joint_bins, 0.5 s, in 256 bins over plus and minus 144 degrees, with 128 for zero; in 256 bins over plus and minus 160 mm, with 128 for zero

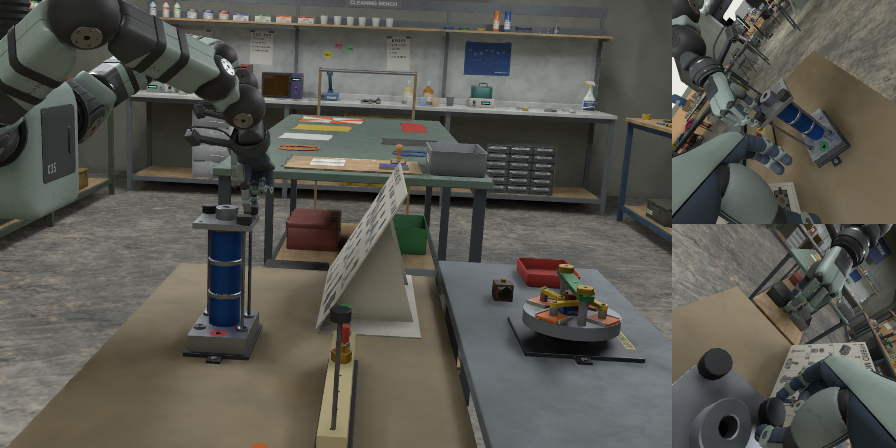R joints 133 23 47 103 15 -30 -74, 468 -11 237, 0 0 -100, 13 99 0, 17, tips 12 19 104, 12 61 105, 5 36 60, -8 34 53. L joints 145 57 46 121 39 -32 -89, 412 173 251, 0 0 -100, -26 97 0, 52, tips 12 -7 105, 20 -71 105, 5 -71 105, -9 -34 55. Torso joints 710. Base. Camera 677 -1355 502, -4 98 -21, 100 5 4

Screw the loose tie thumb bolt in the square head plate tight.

123 112 120 104 114 89 95 55 128 128 128 128 128 128 128 128 128 128 128 129 128 128 128 128 128 128 128 164 128 128 128 128 128 128 128 128 128 128 128 128 128 128 128 128
